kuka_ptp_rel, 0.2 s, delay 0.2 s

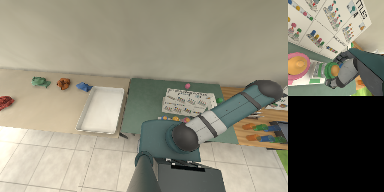R joints 57 63 129 -42 -29, 259 -314 133, -27 -12 -95, 82 -55 -17, 59, tips 15 10 124, 24 84 125, 6 84 125. Torso joints 924. Base. Camera 4 178 1037, 46 4 -88, 9 -100 0

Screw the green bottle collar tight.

PTP_REL {A1 -0.04, A2 0.31, A3 0.30, A4 -1.38, A5 -2.06}
GRIP(58.6)
